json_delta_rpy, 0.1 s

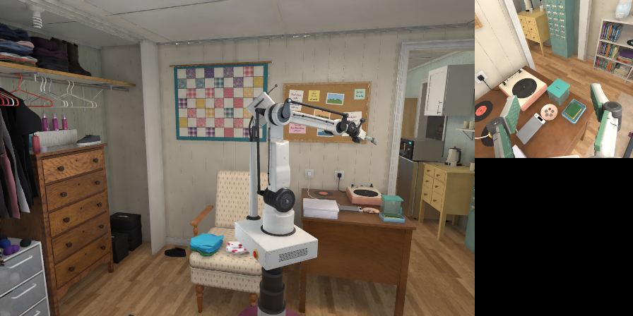R 739 68 1334, 89 13 -43, 16 -99 2, 102. Base. Camera -746 -1218 1528, 39 90 -17, 92 -40 0

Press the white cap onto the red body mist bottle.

{"arm": {"position": {"x": -4.3, "y": 1.1, "z": 7.3}, "rotation": {"roll": 0.6, "pitch": -0.8, "yaw": -0.5}}}
